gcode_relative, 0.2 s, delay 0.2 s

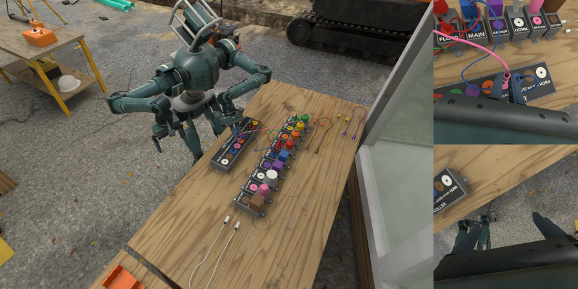R 399 -443 235, 0 0 -100, 0 -100 0, 110. L 496 -119 116, 60 -12 -79, -17 -98 2, 14. Base. Camera 1086 -725 988, -53 42 -74, 65 75 -4

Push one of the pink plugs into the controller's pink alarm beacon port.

T2 G91 G1 X-0.7 Y-0.1 Z-3.6 A0.3 B-0.4 C-0.3 S0.2
